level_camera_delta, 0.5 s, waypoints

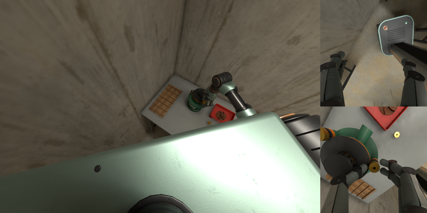R 316 671 364, -1 100 0, 17 0 -98, 28, tips 0 -23 145, 12 22 146, -12 22 146. L -273 813 -107, 0 100 0, 100 0 -4, 126, tips 0 75 146, 12 -74 147, -12 -74 147. Base. Camera 867, 0 90 44, 100 0 0

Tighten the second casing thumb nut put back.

R501500500500530500475t500506500i500493500m500493500 L500500500t500500500i500500500m500500500 B500500500
